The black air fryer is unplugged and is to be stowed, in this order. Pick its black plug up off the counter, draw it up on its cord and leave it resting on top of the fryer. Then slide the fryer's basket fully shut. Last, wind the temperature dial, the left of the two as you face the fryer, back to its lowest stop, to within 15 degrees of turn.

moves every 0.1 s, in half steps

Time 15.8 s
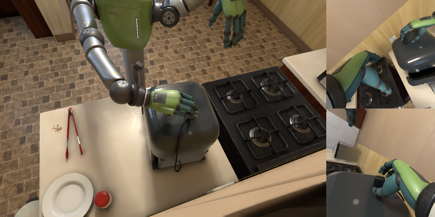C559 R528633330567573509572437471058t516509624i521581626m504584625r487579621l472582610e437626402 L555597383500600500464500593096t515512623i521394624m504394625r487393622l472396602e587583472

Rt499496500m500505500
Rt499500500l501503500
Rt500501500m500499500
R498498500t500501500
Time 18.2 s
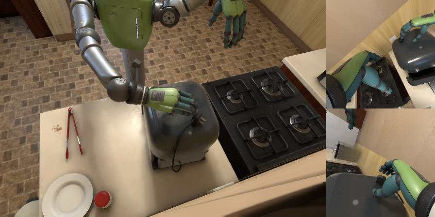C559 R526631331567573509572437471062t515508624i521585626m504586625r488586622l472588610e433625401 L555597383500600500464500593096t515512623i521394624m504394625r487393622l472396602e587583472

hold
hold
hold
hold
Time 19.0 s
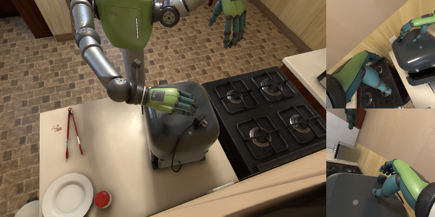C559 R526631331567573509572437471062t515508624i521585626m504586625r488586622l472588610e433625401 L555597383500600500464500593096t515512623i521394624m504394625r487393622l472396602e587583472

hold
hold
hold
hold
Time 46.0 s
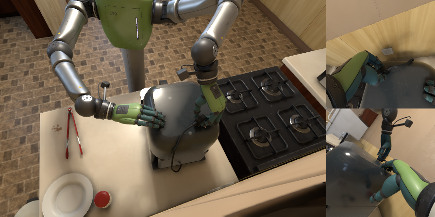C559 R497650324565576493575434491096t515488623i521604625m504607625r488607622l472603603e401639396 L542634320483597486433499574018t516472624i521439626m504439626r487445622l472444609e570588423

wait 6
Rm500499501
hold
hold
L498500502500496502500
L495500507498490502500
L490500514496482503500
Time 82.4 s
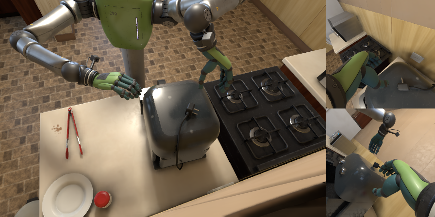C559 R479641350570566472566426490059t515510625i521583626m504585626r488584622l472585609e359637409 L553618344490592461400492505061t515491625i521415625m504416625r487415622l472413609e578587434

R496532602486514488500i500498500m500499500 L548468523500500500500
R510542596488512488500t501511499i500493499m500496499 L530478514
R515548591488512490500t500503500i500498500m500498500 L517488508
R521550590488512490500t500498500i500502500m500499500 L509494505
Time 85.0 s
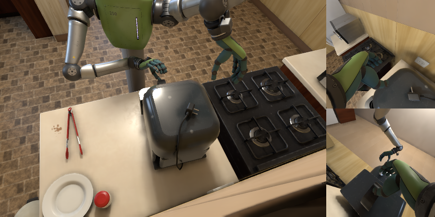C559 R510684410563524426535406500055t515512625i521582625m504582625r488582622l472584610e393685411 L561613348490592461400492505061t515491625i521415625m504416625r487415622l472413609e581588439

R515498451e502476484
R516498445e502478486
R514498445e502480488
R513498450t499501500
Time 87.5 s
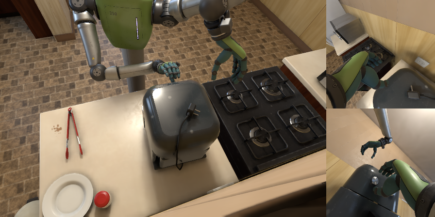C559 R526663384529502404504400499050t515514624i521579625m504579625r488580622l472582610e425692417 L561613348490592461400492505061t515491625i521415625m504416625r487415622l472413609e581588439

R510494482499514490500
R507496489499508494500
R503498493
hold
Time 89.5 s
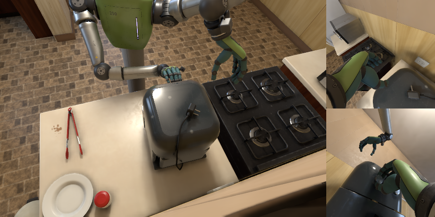C559 R528663377524500403500400500023t516529624i521567625m504565625r488562621l472563610e431689417 L561613348490592461400492505061t515491625i521415625m504416625r487415622l472413609e581588439

R500500500496500515500t501519495i500489498m500492498r500498500l501498500e488504498
R500500500492500531500i500489497e472514500
R500500500487500550500e458516500
R500500498485500565500t501520493
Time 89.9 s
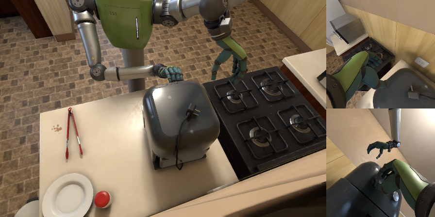C559 R528663378524500403529405507022t516529624i521567625m504565626r488560621l473562610e425691417 L560613348490592461400492505061t515491625i521415625m504416625r487415622l472413609e581588439

R500500498481500577500t501519494e442486474
R500498498478500584500t501522493i499488497m501492497e443472468
R500498500478500588500t501524491i499486496m501491497e451440451
R500498500478500588500t501527490i499485496e464420447
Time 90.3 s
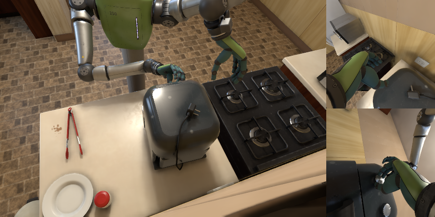C559 R528663377523500403580443519022t516529624i521567625m504565626r488560621l473562610e413684409 L560613348490592461400492505061t515491625i521415625m504416625r487415622l472413609e581588439

R502498500478498588500t500524491i500487496e477406449
R502498500478500588500t501526491i500486496e491398453
R502498500479500590500t499523492i500487496m500493497e507396461
R502498502479500590500t499526491i499486496m500492497e520398471
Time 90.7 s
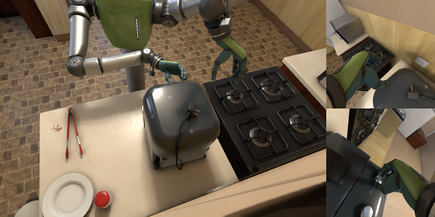C559 R528663377524500403597509524022t517528624i522566625m504564625r488560621l473562610e411662400 L560613348490592461400492505061t515491625i521415625m504416625r487415622l472413609e581588439

R502500502478500588500t499527490e536400481
R505500503479500590500e547402489
R505498503480500588500m501492497e556408498 L500500500
R505500503482500583500e562426507
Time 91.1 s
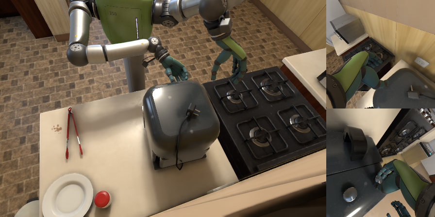C559 R528663377524500403570569517022t517529624i521567625m504564625r488560621l473562610e420642397 L560613348490592461400492505061t515491625i521415625m504416625r487415622l472413609e581588439

R503500504483500567500e556442512
R503500504489500548500
R503500504494502527500
hold
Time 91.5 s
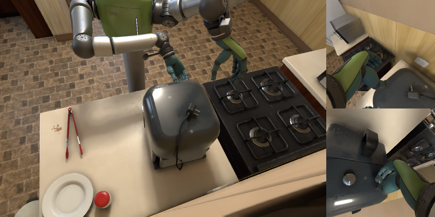C559 R527663377524500403545589511022t517529624i521567625m504564626r488560621l473562610e428631399 L560613348490592461400492505061t515491625i521415625m504416625r487415622l472413609e581588439

hold
Rt499520493i499488496m500493497
R503500506t499507498i500496499m500497499
Rt500499500i500501500m500501500r500501500l500501500
Rt500499500i500501500m500501500r500502500l500502500
Rt500499500i500502500m500502500r500503500l500503500
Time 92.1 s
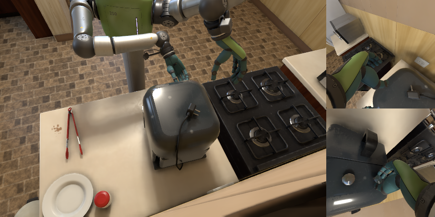C559 R528663378524500403545589511025t517526625i521568626m504565626r488560621l473563610e429631399 L560613348490592461400492505061t515491625i521415625m504416625r487415622l472413609e581588439

Rt500498500i500502500m500503500r500503500l500503500
Rt500495500i500505500m500507500r500507500l500507500
Rt499489500i500510500m500511500r500513500l500515500
R500502500500500500500t499487500i500513500m500513500r500514501l500517500
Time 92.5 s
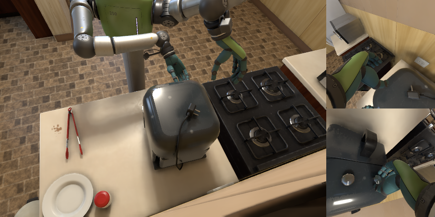C559 R528663378524500403545588511038t517521625i522574626m504573626r488569621l473572610e429631399 L560613348490592461400492505061t515491625i521415625m504416625r487415622l472413609e581588439

Rt499491500i500508500r500513500l500513499
Ri500503500
hold
hold
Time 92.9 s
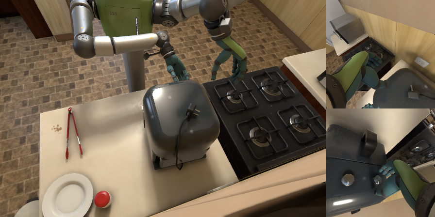C559 R528663378524500403545588511055t515512625i522582626m504582626r488582621l473585609e429632399 L560613348490592461400492505061t515491625i521415625m504416625r487415622l472413609e581588439

hold
hold
R497500508
R493498519
R487494536
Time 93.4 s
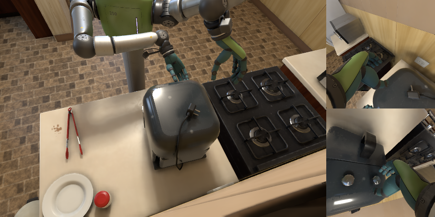C559 R527662381524500403545588511055t515512625i522582626m504582626r488582621l473585609e429631399 L560613348490592461400492505061t515491625i521415625m504416625r487415622l472413609e581588439

R481490551
R475484554
R471478549
R476482532
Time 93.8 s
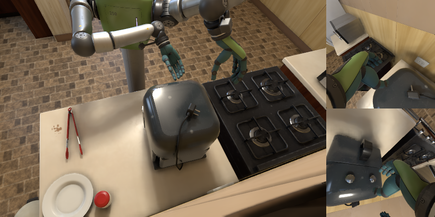C559 R521659392524500403546588511055t515512625i522582626m504582626r488582621l473585609e428629399 L560613348490592461400492505061t515491625i521415625m504416625r487415622l472413609e581588439

R485490520
R493496509
R498498502
hold
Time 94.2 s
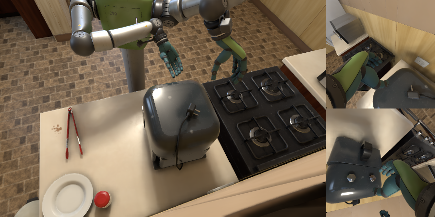C559 R520658393524500403545588511055t515512625i522582626m504582626r488582621l473585609e427628399 L560613348490592461400492505061t515491625i521415625m504416625r487415622l472413609e581588439

hold
hold
hold
hold
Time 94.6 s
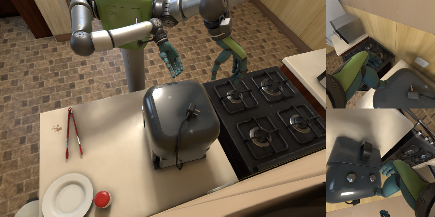C559 R520658393524500403545588511055t515512625i522582626m504582626r488582621l473585609e427628399 L560613348490592461400492505061t515491625i521415625m504416625r487415622l472413609e581588439

hold
hold
hold
hold
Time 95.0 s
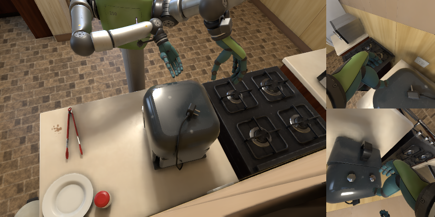C559 R520658393524500403545588511055t515512625i522582626m504582626r488582621l473585609e427628399 L560613348490592461400492505061t515491625i521415625m504416625r487415622l472413609e581588439

done
